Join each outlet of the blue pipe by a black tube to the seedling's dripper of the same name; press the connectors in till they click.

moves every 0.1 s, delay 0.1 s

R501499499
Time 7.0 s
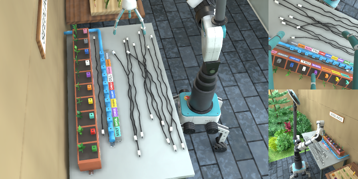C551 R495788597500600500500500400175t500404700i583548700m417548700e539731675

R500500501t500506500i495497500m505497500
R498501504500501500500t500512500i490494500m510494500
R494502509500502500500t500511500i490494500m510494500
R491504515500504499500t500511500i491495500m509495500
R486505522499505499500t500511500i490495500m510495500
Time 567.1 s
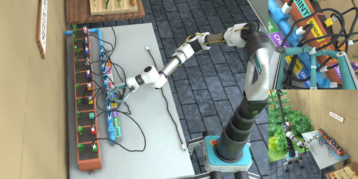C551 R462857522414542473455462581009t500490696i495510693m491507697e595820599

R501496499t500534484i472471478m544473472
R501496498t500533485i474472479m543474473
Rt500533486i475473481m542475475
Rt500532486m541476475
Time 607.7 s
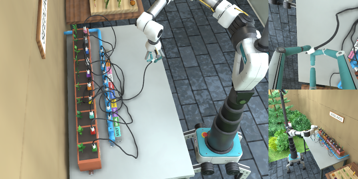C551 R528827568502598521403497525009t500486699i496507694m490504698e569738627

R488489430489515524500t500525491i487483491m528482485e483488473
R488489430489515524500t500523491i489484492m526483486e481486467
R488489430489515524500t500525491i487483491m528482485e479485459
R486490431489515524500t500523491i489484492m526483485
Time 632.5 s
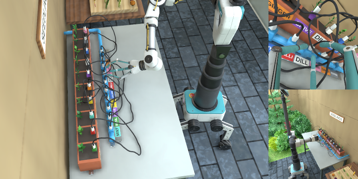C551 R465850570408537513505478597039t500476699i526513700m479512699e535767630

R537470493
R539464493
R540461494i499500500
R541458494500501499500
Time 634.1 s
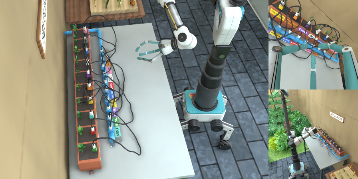C551 R508810564412546513503479598035t500477699i521512700m479512699e540732626

hold
hold
hold
hold
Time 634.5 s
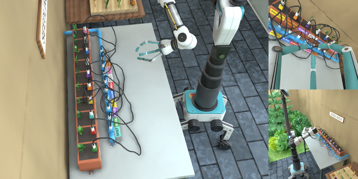C551 R508810564412546513503479598035t500477699i521512700m479512699e540732626

hold
hold
hold
hold
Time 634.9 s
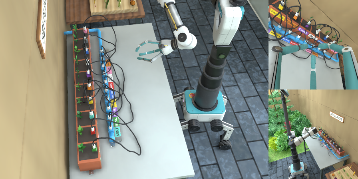C551 R508810564412546513503479598035t500477699i521512700m479512699e540732626

done
